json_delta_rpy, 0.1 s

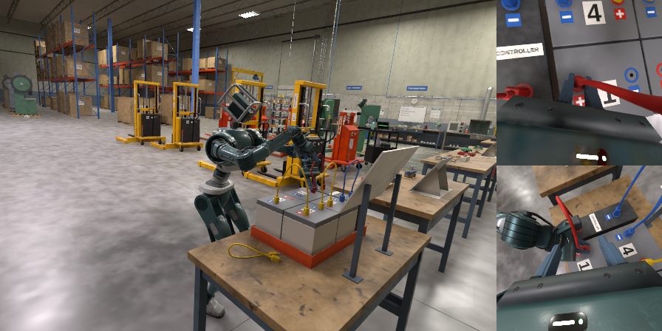R 535 -79 403, 40 60 -69, 83 -55 0, 70. L 563 -46 229, 43 -39 -82, -69 -72 -2, 19. Base. Camera 767 -1571 665, -36 91 -22, 92 39 7

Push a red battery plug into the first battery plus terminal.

{"left": {"grip": 0.00}}
